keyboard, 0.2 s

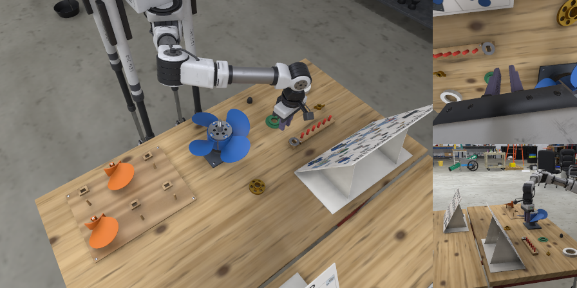R 231 822 655, 0 100 0, -75 0 -66, 19. Base. Camera 952, -1 82 57, 100 1 0

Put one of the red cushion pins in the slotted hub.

> d39 f20 w9 e16
